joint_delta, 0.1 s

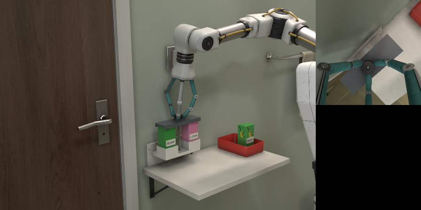R joints 118 7 -98 101 100 -81 -106, 555 145 991, 19 1 -98, -93 -32 -18, 29, tips 0 -22 199, 18 10 200, -17 11 199. Torso joints 276. Camera -567 992 1351, 81 -55 -22, -57 -82 -3

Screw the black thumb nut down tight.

R518496483501512516774483t500511496i484492494m513492495 T499
